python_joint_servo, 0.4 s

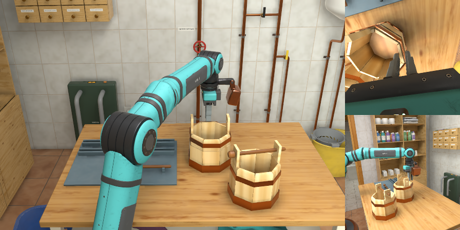R joints 22 20 72 0 88 63, 802 -303 158, -2 0 -100, 100 8 -2, 15. Camera -487 -275 829, 89 8 -46, 8 -100 -2
arm.servo_j([0.387, 0.356, 1.251, -0.007, 1.544, 1.108])
arm.gripper.move(0.015)

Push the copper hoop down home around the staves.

arm.servo_j([0.392, 0.337, 1.263, -0.004, 1.537, 1.102])
